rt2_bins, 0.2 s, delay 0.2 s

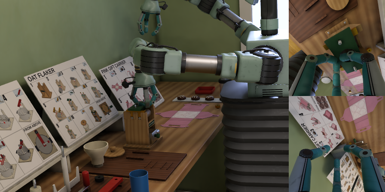R 574 -300 421, 23 -3 -97, -42 90 -13, 42, tips 0 -29 147, 25 15 147, -25 15 147. L 511 49 158, -2 -1 -100, 99 -14 -2, 5, tips 0 16 133, 5 -5 132, -7 -5 131. Base. Camera 17 1798 670, 27 -93 -25, -96 -25 -9

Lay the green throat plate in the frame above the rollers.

0 128 128 128 128 128 128 181 128 128 128 128 128 128 128 128 128 128 128 128 128 128 128 217 128 129 128 133 125 128 124 126 128 128 128 128
